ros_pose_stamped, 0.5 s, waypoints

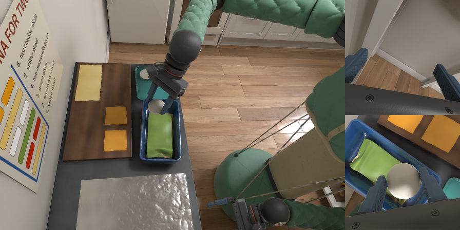R 761 -97 991, 32 27 -91, 65 -76 0, 54. L 560 241 735, 90 0 -44, 17 -93 33, 110. Camera 847 303 1559, -19 -52 -83, -98 13 15
right_pose: {position: {x: 0.7606, y: -0.0973, z: 0.9910}, orientation: {x: -0.916, y: -0.339, z: -0.202, w: 0.073}}
right_gripper: {position: 0.0540}
left_pose: {position: {x: 0.5596, y: 0.2414, z: 0.7353}, orientation: {x: 0.834, y: 0.162, z: 0.518, w: 0.100}}
left_gripper: {position: 0.1100}

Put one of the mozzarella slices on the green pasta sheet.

right_pose: {position: {x: 0.7529, y: -0.0055, z: 0.9912}, orientation: {x: -0.921, y: -0.321, z: -0.207, w: 0.072}}
right_gripper: {position: 0.0531}
left_pose: {position: {x: 0.5597, y: 0.2419, z: 0.7353}, orientation: {x: 0.834, y: 0.162, z: 0.518, w: 0.101}}
